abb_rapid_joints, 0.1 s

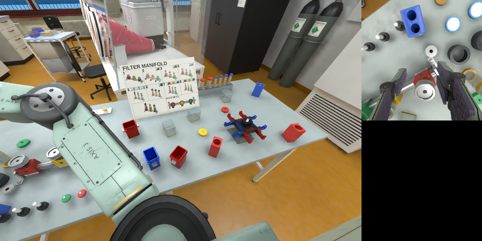R joints -24 110 -96 64 111 -94 118, 573 523 145, -1 -1 -100, 51 86 -1, 53. Torso joints 618. Base. Head -17 46. Camera 233 -23 548, 67 -20 -72, -29 -96 0
MoveAbsJ [-23.7,109.9,-95.9,63.6,110.9,-94.2,117.5], vmax, fine, tool0;
g_MoveTo 52.8;
Set_torso [617.7];
Set_base [0.0,0.0,0.0];
Set_head [-17.1,45.9];

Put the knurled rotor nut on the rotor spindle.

MoveAbsJ [-29.7,108.1,-98.1,55.5,109.9,-93.7,119.6], vmax, fine, tool0;
Set_head [-17.0,45.9];
